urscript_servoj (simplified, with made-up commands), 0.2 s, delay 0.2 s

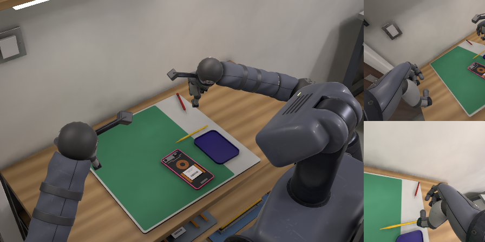R joints 66 53 -54 109 -139 105 -99, 568 -329 921, 6 1 -100, 73 -69 4, 16, tips 17 25 106, 17 68 108, 6 43 74, -10 40 66, -21 39 60. L joints 79 46 -43 115 76 -90 45, 507 140 1070, 2 -24 -97, -94 33 -10, 16, tips 17 -24 106, 17 -67 108, 6 -44 74, -10 -40 66, -22 -39 60. Torso joints 583. Base. Camera -82 562 1796, 46 -59 -66, -78 -63 2
right: servoj([1.1480, 0.9330, -0.9366, 1.9089, -2.4347, 1.8346, -1.7215])
right: rq_move(213)
right: set_thumb([0.017, 0.025, 0.106])
right: set_index([0.017, 0.068, 0.108])
right: set_middle([0.006, 0.043, 0.074])
right: set_ring([-0.010, 0.040, 0.066])
right: set_little([-0.021, 0.039, 0.060])
left: servoj([1.3759, 0.8037, -0.7534, 2.0112, 1.3317, -1.5675, 0.7887])
left: rq_move(212)
left: set_thumb([0.017, -0.024, 0.106])
left: set_index([0.017, -0.067, 0.108])
left: set_middle([0.006, -0.044, 0.074])
left: set_ring([-0.010, -0.040, 0.066])
left: set_little([-0.022, -0.039, 0.060])
set_torso([0.583])
set_base([0.000, 0.000, 0.0000])

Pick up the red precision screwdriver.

right: servoj([1.3216, 0.8877, -1.1713, 1.7804, -2.3955, 1.9056, -1.4137])
right: rq_move(222)
right: set_thumb([0.018, 0.027, 0.107])
right: set_index([0.017, 0.065, 0.108])
right: set_middle([0.006, 0.043, 0.075])
right: set_ring([-0.010, 0.040, 0.067])
left: servoj([1.3554, 0.7554, -0.7129, 2.0403, 1.3945, -1.4916, 0.7721])
left: rq_move(215)
left: set_thumb([0.016, -0.024, 0.106])
left: set_index([0.017, -0.066, 0.108])
left: set_middle([0.007, -0.043, 0.074])
left: set_little([-0.021, -0.039, 0.060])
set_base([0.000, 0.000, 0.0002])
